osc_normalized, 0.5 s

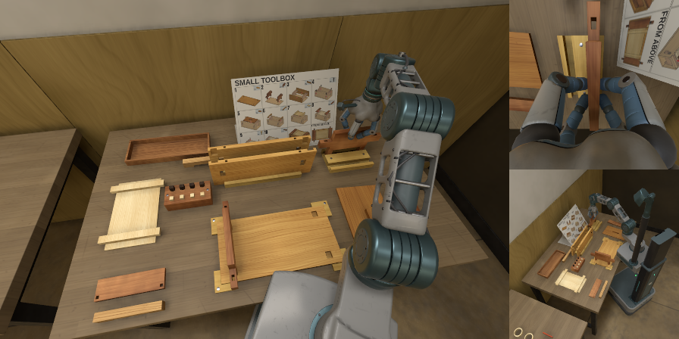R 724 72 929, 0 0 -100, 97 -24 0, 26, tips 0 -23 157, 22 0 157, 0 22 157, -22 0 157. Base. Head 22 54. Camera 8 191 1542, 54 22 -81, 37 -93 0

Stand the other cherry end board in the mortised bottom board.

[-0.085, -0.031, 0.192, 0.000, 0.001, 0.083, 0.89, 0.000, 0.049, -0.037, -0.071, 0.000, -0.067, 0.000, -0.069, -0.070, 0.074, 0.000, -0.065, 0.000, 0.000, 0.000, 0.000, 0.000]
